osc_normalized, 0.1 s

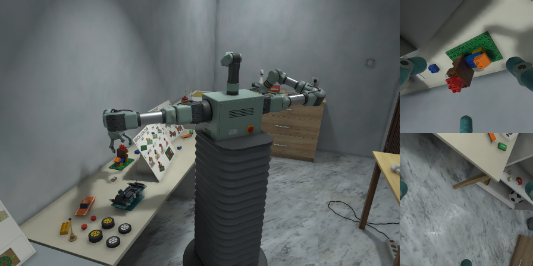R 347 -380 393, 51 30 -81, 70 -69 19, 142, tips 0 -82 147, 71 41 147, -71 41 147. L 442 520 196, 39 -20 -90, -57 71 -41, 103, tips 0 60 147, 52 -30 147, -51 -30 147. Base. Camera -1188 788 901, 83 -41 -37, -44 -90 2

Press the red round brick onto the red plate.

done
